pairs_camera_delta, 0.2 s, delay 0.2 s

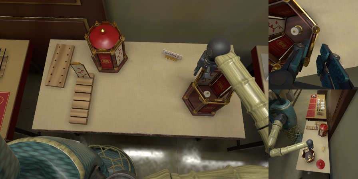R 329 -84 1043, 1 33 94, -84 -51 19, 28. Base. Camera 1252, -1 -34 -94

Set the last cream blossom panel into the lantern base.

position x=-90 y=-36 z=-8 rotation rx=-0.1 ry=+3.0 rz=+8.4 | base forward=+0 left=+0 turn_left=+0.0
